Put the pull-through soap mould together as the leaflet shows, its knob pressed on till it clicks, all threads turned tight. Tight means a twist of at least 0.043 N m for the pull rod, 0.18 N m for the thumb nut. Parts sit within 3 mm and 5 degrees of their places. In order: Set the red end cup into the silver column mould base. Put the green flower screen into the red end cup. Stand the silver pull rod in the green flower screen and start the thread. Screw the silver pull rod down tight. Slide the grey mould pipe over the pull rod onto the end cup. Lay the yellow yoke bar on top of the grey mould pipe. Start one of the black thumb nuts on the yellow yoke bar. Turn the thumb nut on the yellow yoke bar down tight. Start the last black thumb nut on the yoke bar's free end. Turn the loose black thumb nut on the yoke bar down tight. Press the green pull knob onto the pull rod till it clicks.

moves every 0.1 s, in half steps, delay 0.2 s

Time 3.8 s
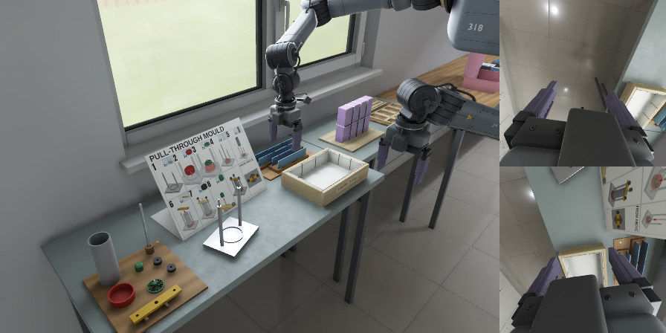C530 R525641525500600500432500573094e555543584 L596629455500600500432500573094e681602452

hold
R512498499500492500500 L512504499
R529494496500480500500 L531510499
R552490493500464500500 L561520498
R573486490500448500500 L586528496
R587484488500438500500 L601534497
R593484486500434500500 L605536498
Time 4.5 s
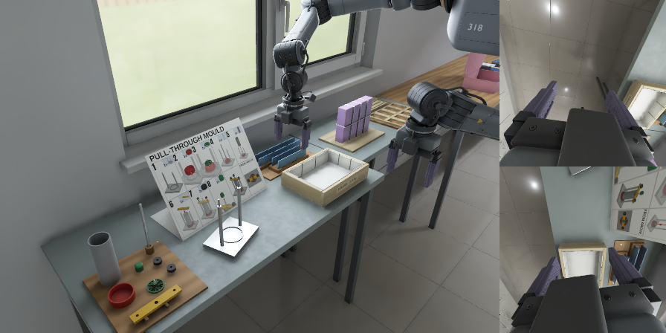C530 R533639523500600500418500558094e556542586 L605632455500600500432500573094e688605451

R590484487500434500500 L603534497
R590484487501436498500 L604534496
R590484487501440498500 L604534496
R590482487500446500500 L604534496
R590482487500462500500 L602534495
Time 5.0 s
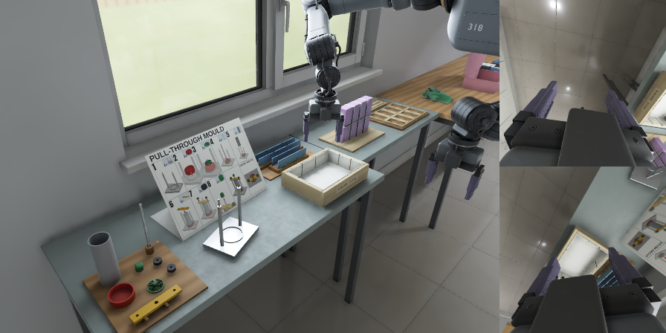C530 R558635520500600500400500500094e557541588 L633642454500600500432500573094e718608450

R591484485e485510466 L602534495
R577486487e481502460 L588530497
R554488492e484500468 L563522498
R529494496e490502478 L534512498
R512498499e496502489 L513504500
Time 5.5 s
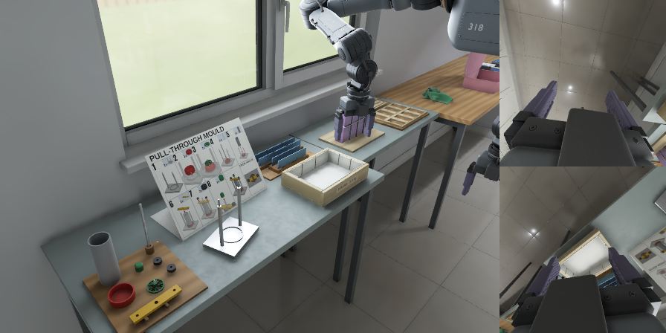C530 R581630516500600500403499477094e554543582 L660651453500600500432500573094e748601451

Re499500497
hold
hold
B501499497
B504496488
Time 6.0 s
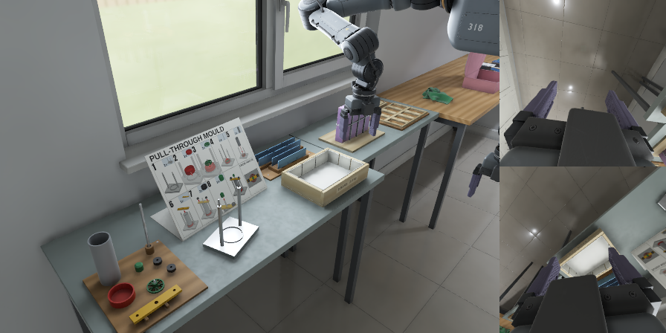C530 R584630516500600500403500478094e553543579 L662652452500600500432500573094e752598451

B508492475
B512488463
B515484452
B518480443
B521478435
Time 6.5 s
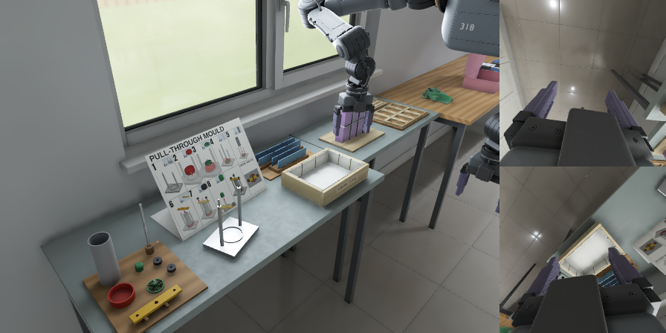C530 R579630524500600500401500486094e553543587 L652652454500600500438500579094e744598446

B522476429
B523475426
R500500502 B523474424
B523474424
B523475427
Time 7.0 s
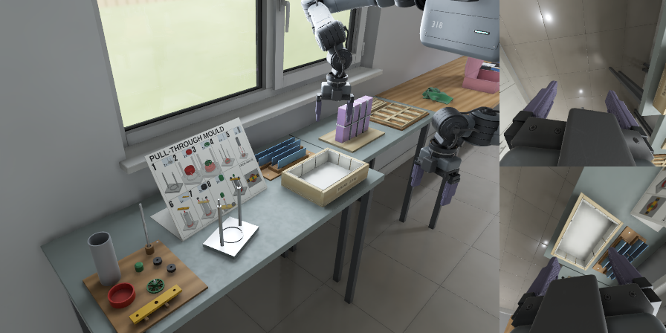C530 R569630555500600500401500515094e563543625 L618652467500600500464500593094e701598433

B522476431
B520478437
B517481445
B514485455
B511489466
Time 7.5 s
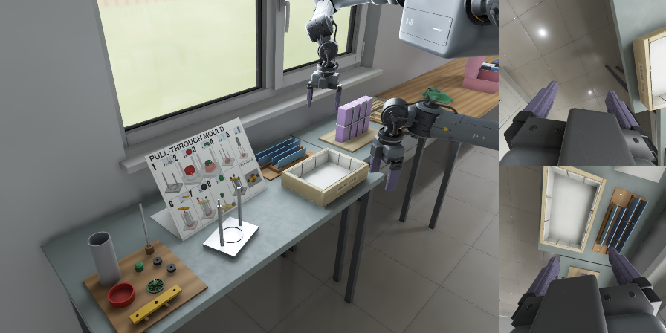C530 R567630582500600500407500538094e576543649 L595652485500600500486500599094e671599431

B507493478
B503497490
B503500493
B507500486
B513499473
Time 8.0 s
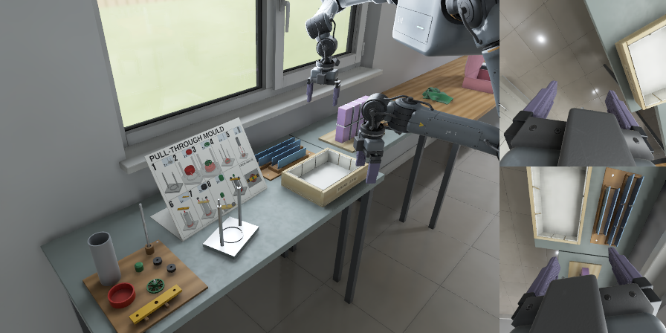C530 R568630592500600500411500547094e586543660 L587652493500600500496500600094e654599433

B518499461
B524498450
B528498441
B531497433
B534497428
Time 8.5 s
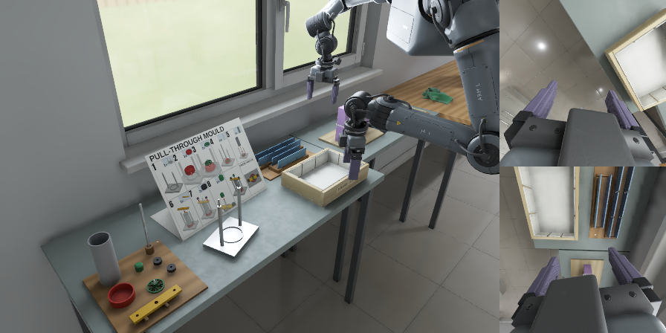C530 R569630601500600500419500558094e594543665 L574652500500600500509500600094e636598432

B535496425
B536496424
B535496425
B533497429
B531497434
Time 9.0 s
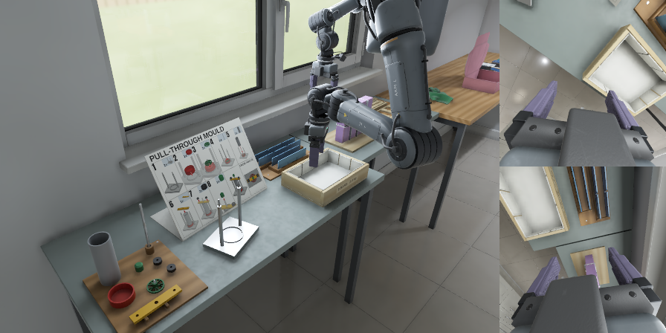C530 R574630619500600500438500578094e615543673 L550652521500600500537500593094e592598437

B528498441
B524498449
B519498459
B513499471
B507500484
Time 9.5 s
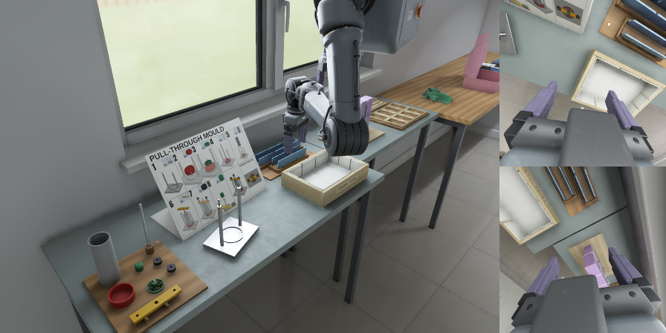C530 R581630632500600500457500591094e635543676 L536651542500600500557500582094e556599452

hold
hold
hold
hold
hold
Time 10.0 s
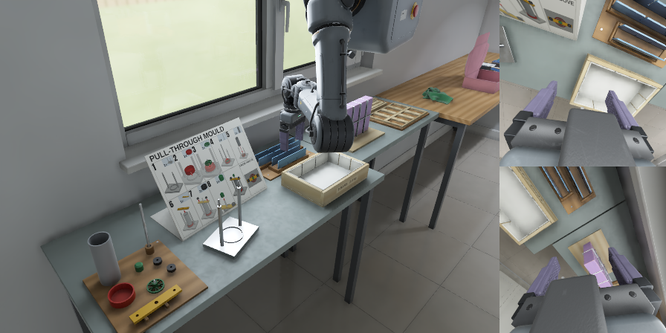C530 R583630634500600500461500592094e640543675 L534652545500600500560500580094e548599457

B500500495
B501500487
B501499484
hold
hold
hold
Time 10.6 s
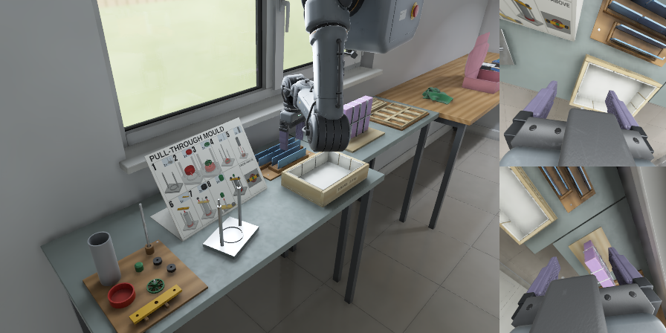C530 R586630634500600500464500593094e644543674 L534651547500600500562500578094e546598458

hold
hold
hold
hold
B500500499
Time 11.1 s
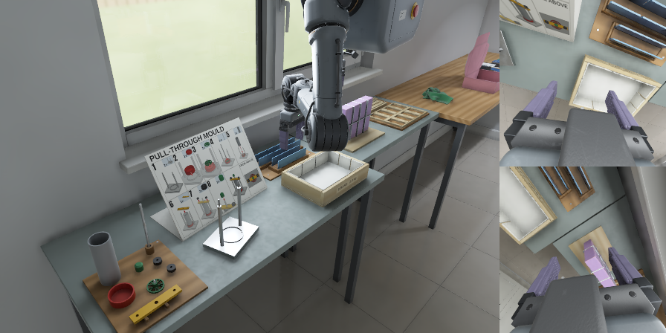C530 R586630635500600500464500593094e644543674 L535652548500600500563500578094e546598458

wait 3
E506500
E524500
E552500
E583500
E612500
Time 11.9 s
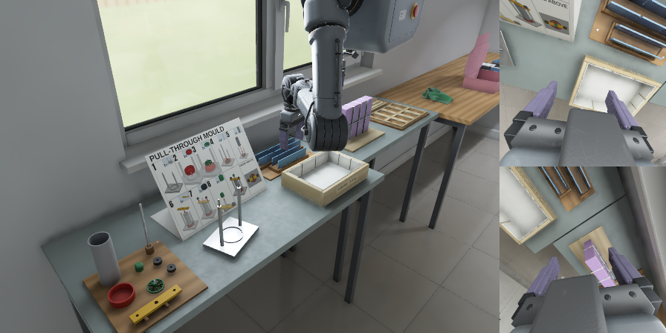C530 R586630635500600500464500593094e644543674 L535652548500600500563500578094e546598458

E635500
E651500
E659500
E658500
E648500
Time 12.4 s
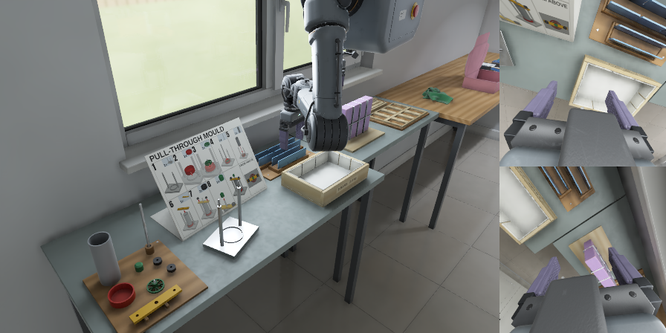C530 R586630635500600500464500593094e644543674 L535652548500600500563500578094e546598458

E630500
E604500
E573500
hold
hold
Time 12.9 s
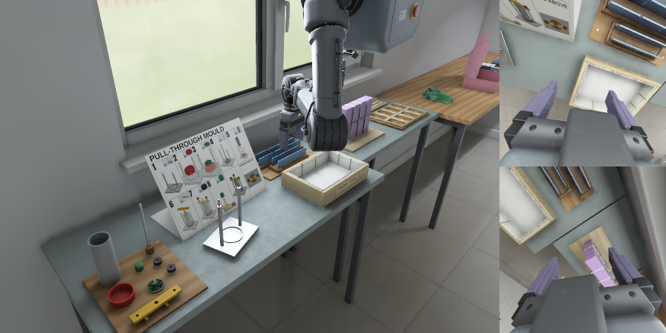C530 R586630635500600500464500593094e644543674 L535652548500600500563500578094e546598458

hold
hold
hold
hold
hold
R494492499 L490498489
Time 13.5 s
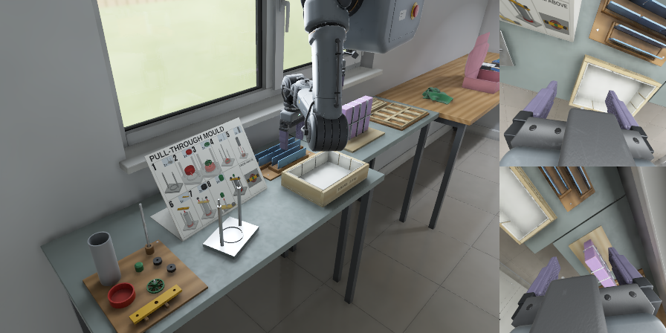C530 R586630635500600500464500593094e644543674 L535652548500600500563500578094e546598458

R487484494e480494506 L479496478500502500500
R479478492e468486511 L457492455500508500500
R475472492e459482513 L435490434500514500500
R474470489e453478511 L421490419500522500500
R472468488e455476512 L415488413500530500500
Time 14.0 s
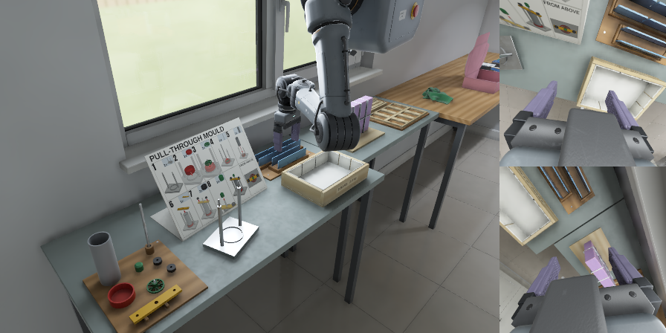C530 R583626633500600500464500593094e641542675 L527650541500600500566500575094e551597455

R471468490e453470511 L412488409499534502500
R473468491e453464509 L411488408499534502500
R473468491e455466505 L412488406499534502500
R473470491e460468504 L414490407499534502500
R477476491e466468503 L412490409499534502500
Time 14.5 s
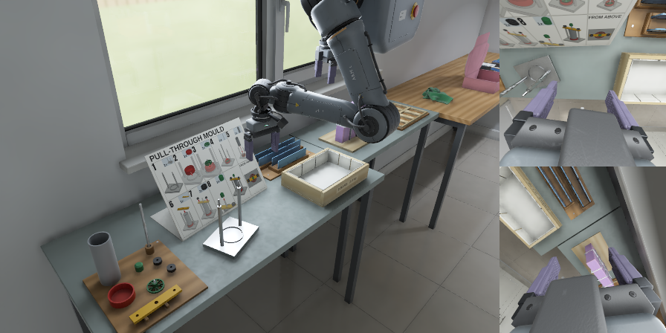C530 R576617630500600500464500593094e628534678 L504647516501600501585499553094e579595466

R484482492e474476501 L411488411499534502500
R490490497 L411488408499534502500
L411488408499534502490
L410494410497534501500
L410500410497530501500
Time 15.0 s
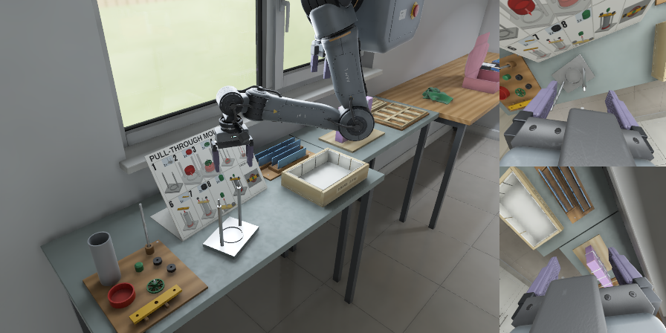C530 R571612629500600500464500593094e620528679 L481644491501600501597499524094e571604487

L410502410499524502500
L411498411499516502500
L410492410499508502500
L410486410
L411478411
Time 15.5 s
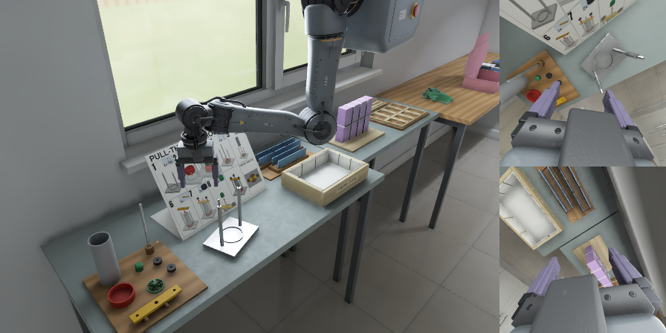C530 R571612629500600500464500593094e620528679 L457644467501600500600499502084e545608490

L413470412
L411472411
L411478411
L413482412
L413486412
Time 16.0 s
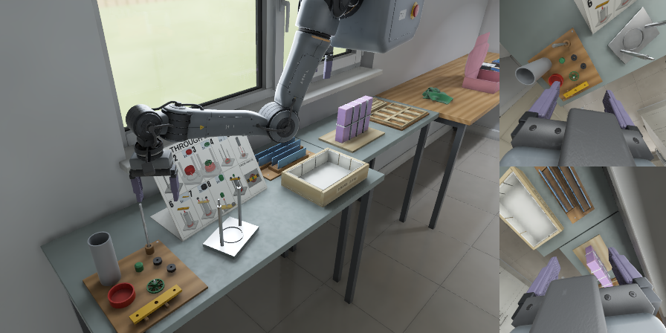C530 R571612629500600500464500593094e620528679 L431638440501600500600499502084e511598479

L417488417
L426488425
L444490442
L461494460
L478498479
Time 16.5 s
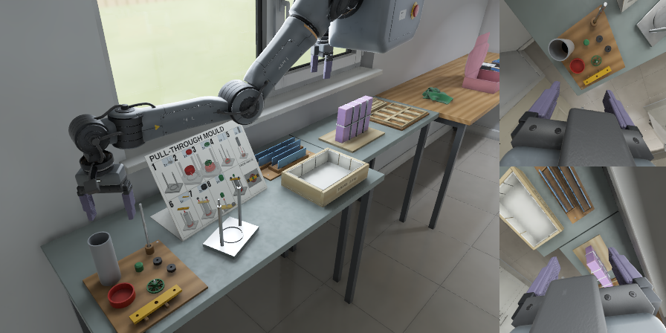C530 R571612629500600500464500593094e620528679 L412635421501600501600499502084e491581468

L491500492
L498502499
hold
L498500499
hold
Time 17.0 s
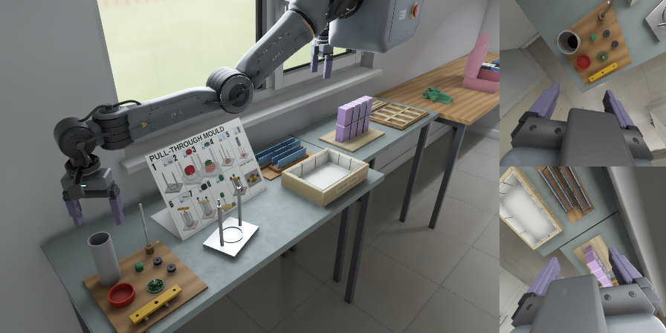C530 R571612629500600500464500593094e620528679 L408635416500600500600500502084e485572463

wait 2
R500502500 L500502500
R500510500e500508500 L500510500e495510504
R500520500e500520500 L500520500e495522504
R500530500e500532500 L501532503e499534502
R500538500e500538500 L500540500e501538498
R500548500e500546500 L501548498e500540500
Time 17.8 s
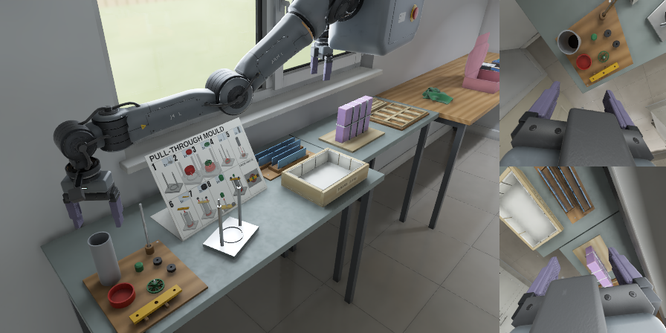C530 R571615629500600500464500593094e620530679 L408637416500600500600500502084e485574464

R500552500e500548500 L501552498e498540499
R500546500e500544500 L500546500e500540500
R500540500e500540500 L500540500e500540500
R500540500e500540500 L500540500e500540500
R500540500e500540500 L500538500e500540500
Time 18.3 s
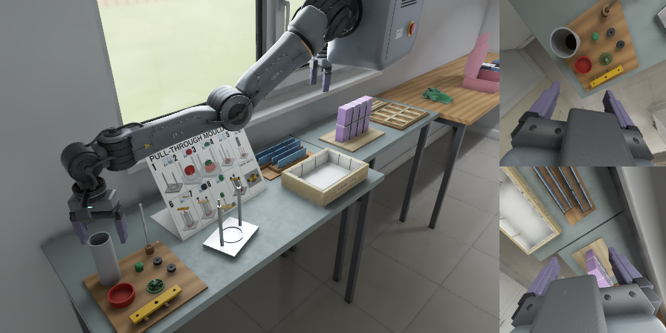C530 R571627629500600500464500593094e620542679 L408650416500600500600500502084e485584464

R500540500e500540500 L500538500e500540500
R500538500e500538500 L500538500e500540500
R500536500e500538500 L500538500e500540500
R500538500e500538500 L500540500e500540500
R500542500e500540500 L500542500e500540500
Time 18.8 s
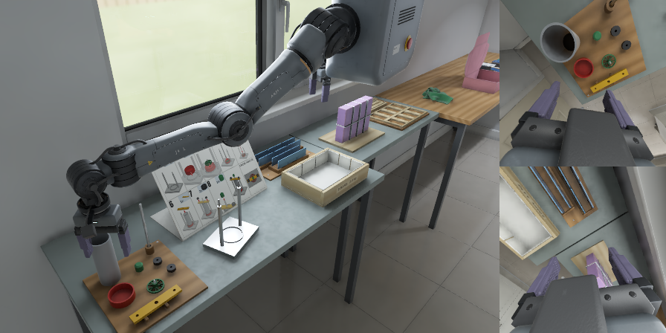C530 R571638629500600500464500593094e620553679 L408661416500600500600500502084e485595464

R500540500e500540500 L500538500e500540500
R500538500e500540500 L500538500e500540500
R500538500e500540500 L500538500e500540500
R500538500e500538500 L500538500e500540500
R500538500e500538500 L500538500e500540500
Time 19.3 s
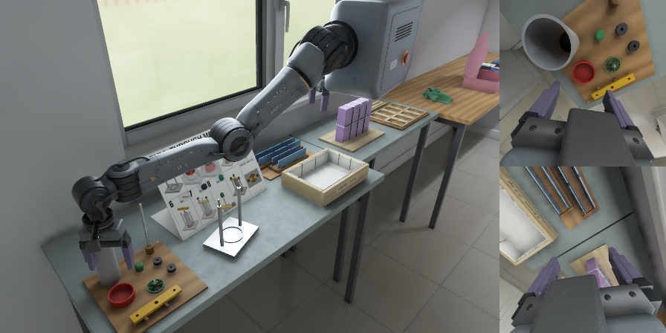C530 R571649629500600500464500593094e620564679 L408671416500600500600500502084e485606464

R500540500e500540500 L500540500e500540500
R501540498e500540500 L500540500e500538500
R500538500e500538500 L500538500e500538500
R500532500e500534500 L500532500e500540500
R500522500e502528501 L500522500e501538498
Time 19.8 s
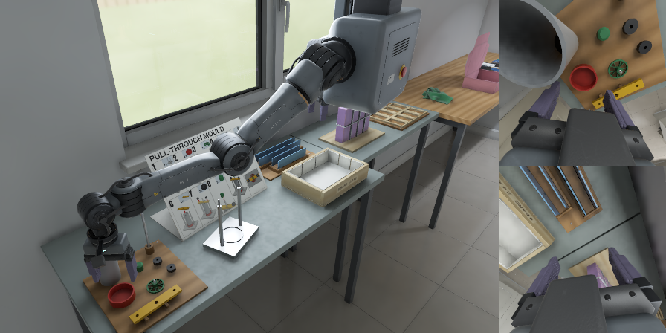C530 R571660629500600500464500593094e620575679 L408682416500600500600500502084e485617464

R500512500 L500512500e501522498
R500504500
hold
hold
hold
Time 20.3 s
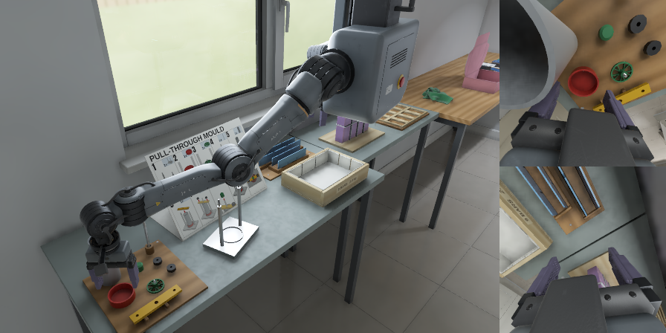C530 R571665629500600500464500593094e620581679 L408687416500600500600500502084e485624464

L500504500
L502520501
L502538501
L502544501
L500540500500500500478
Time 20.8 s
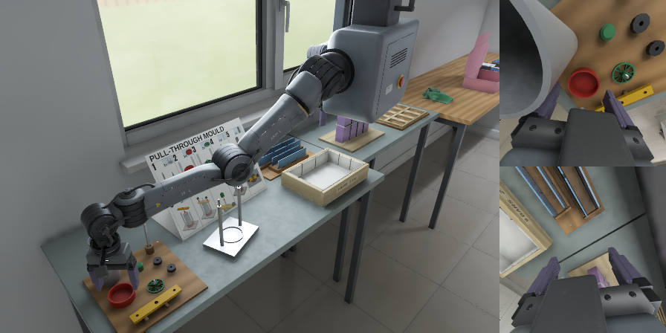C530 R571665629500600500464500593094e620581679 L408692417500600500600500502084e485624463

L500528500
L499514502
L500506500
hold
hold
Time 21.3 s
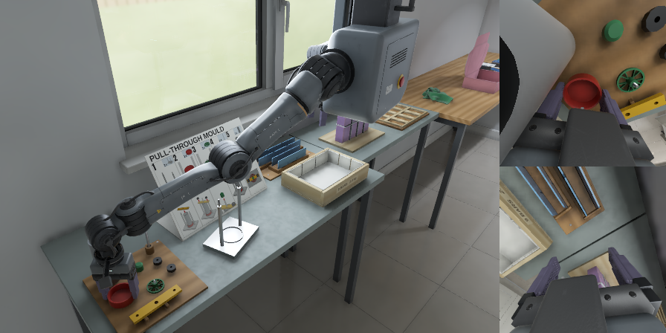C530 R571665629500600500464500593094e620581679 L408698417500600500600500502068e483621463

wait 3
R500498500 L500500500
R500492500e500490500 L500494500e499494502
R500482500e500480500 L500484500e499482502
R500472500e500472500 L500472500e500470500
R500464500e500466500 L500464500e500462500
R500458500e500458500 L500456500e502460501
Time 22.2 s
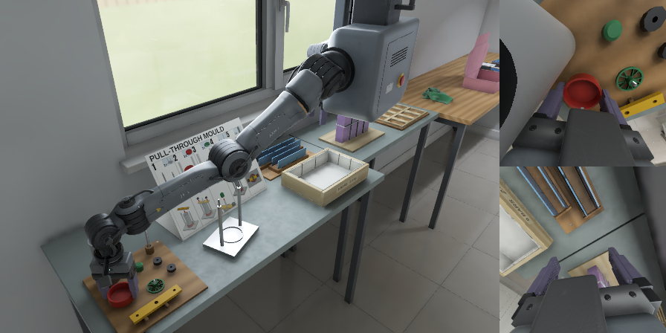C530 R571663629500600500464500593094e620578679 L408696417500600500600500502068e483620463

R500452500e500454500 L500450500e503462502
R500450500e500454500 L500448500e503464502
R500452500e500456500 L500452500e502462501
R500456500e500458500 L500458500e500460500
R500462500e500460500 L500462500e500458500
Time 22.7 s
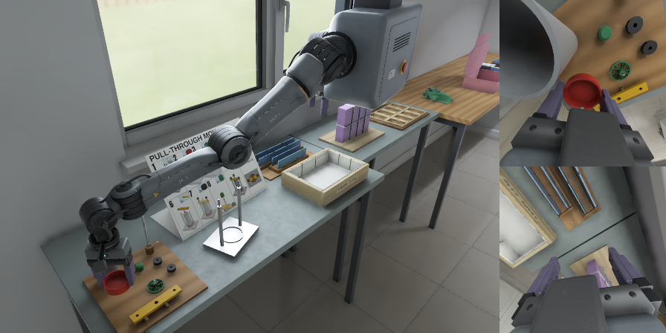C530 R571651629500600500464500593094e620567679 L408684417500600500600500502068e484609463

R500462500e500460500 L500462500e500458500
R500460500e500460500 L500458500e500460500
R500460500e500460500 L500458500e500460500
R500460500e500460500 L500460500e500460500
R500460500e500460500 L500462500e500460500
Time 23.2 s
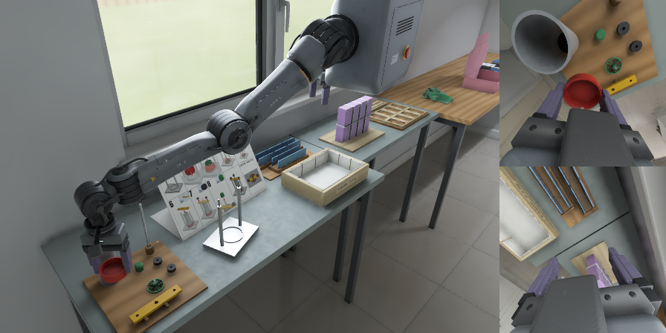C530 R571639629500600500464500593094e620555679 L408672416500600500600500502068e484598463

R499462502e500462500 L499462502e500460500
R500460500e500460500 L499460502e500460500
R500462500e500460500 L500460500e500458500
R500460500e500460500 L500460500e500458500
R500460500e500460500 L500458500e500458500
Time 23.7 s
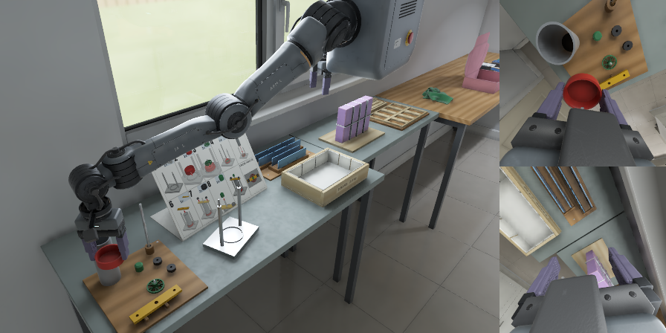C530 R571627629500600500464500593094e620542679 L408660417500600500600500502068e484585463

R500456500e500456500 L500456500e500458500
R500458500e500458500 L500458500e500458500
R500460500e500460500 L500460500e500458500
R500460500e500460500 L500460500e500458500
R500460500e500458500 L500458500e500458500
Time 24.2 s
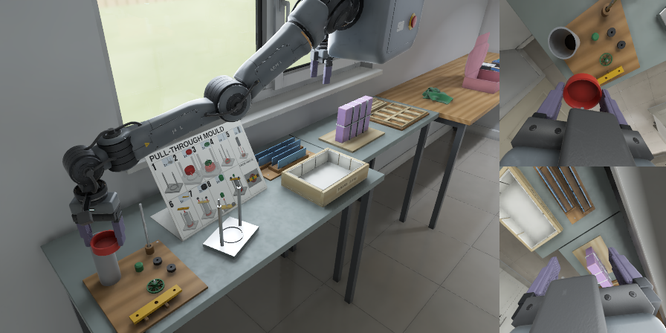C530 R571617629500600500464500593094e620533679 L408650417500600500600500502068e484576463

R500458500e500458500 L500458500e500458500
R500460500e500460500 L500460500e498456499
R500466500e498462499 L500466500e497452498
R500476500e498470499 L500476500e497458498
R500486500e498482499 L500486500e498476499
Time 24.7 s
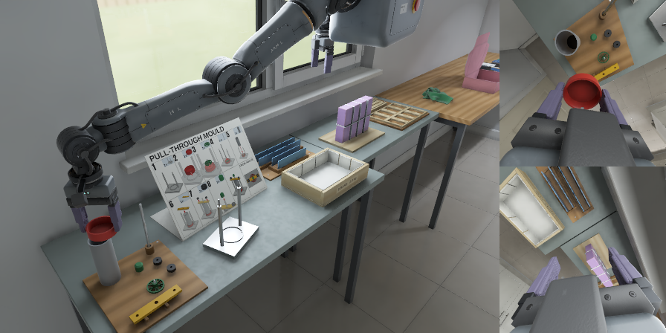C530 R571605629500600500464500593094e620522679 L408639417500600500600500502068e484564463

hold
hold
hold
hold
hold
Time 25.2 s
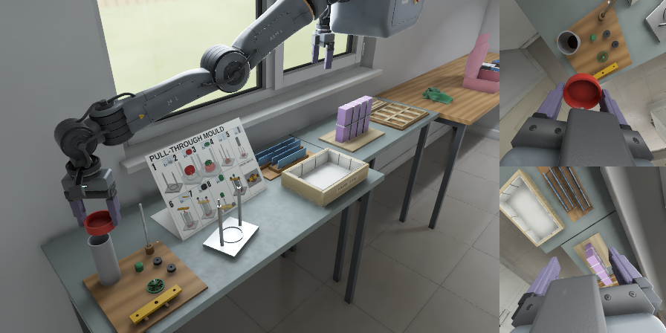C530 R571602629500600500464500593094e620517679 L408635417500600500600500502068e483558463

hold
Le507502493
hold
L501498498e508496484
Le505490480
Le501484479
L501500503e499482483
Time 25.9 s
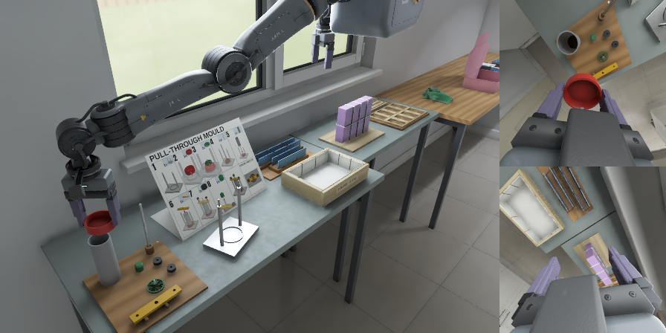C530 R571602629500600500464500593094e620517679 L408635417500600500600500502068e484558461

L505500510e509506494
L510504525e522540511
L523514554e539578536
L535520580
L545526600
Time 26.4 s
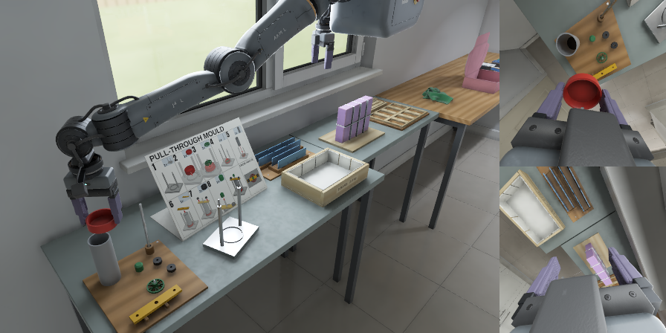C530 R571602629500600500464500593094e620517679 L409635419500600500600500502068e487560459

L547526608
L549526612
L549528612
L553530609
L558532605
